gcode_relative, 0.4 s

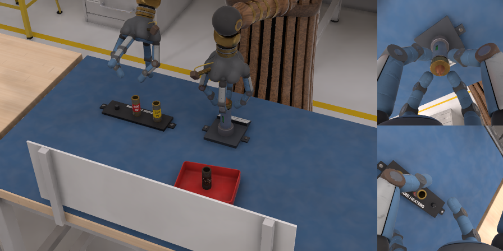R 640 -307 177, 62 -7 -78, -12 -99 0, 46, tips 0 -33 179, 146 0 157, 0 33 178, -143 0 160. L 642 -6 131, -1 0 -100, 6 -100 0, 45, tips 0 32 178, 32 0 179, 0 -33 178, -32 0 179. Camera 2093 344 1307, -73 -24 -65, -29 96 -3

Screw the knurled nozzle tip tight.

T1 G91 G1 X0.0 Y0.0 Z0.0 A0.0 B0.0 C0.0 S46.9
T2 G91 G1 X0.0 Y0.0 Z0.0 A0.0 B0.0 C0.0 S37.3
T2 M100 (thumb) 0.0 -3.5 0.9
T2 M100 (index) -5.9 0.0 0.0
T2 M100 (middle) -0.1 4.0 1.1
T2 M100 (ring) 6.0 0.0 0.0
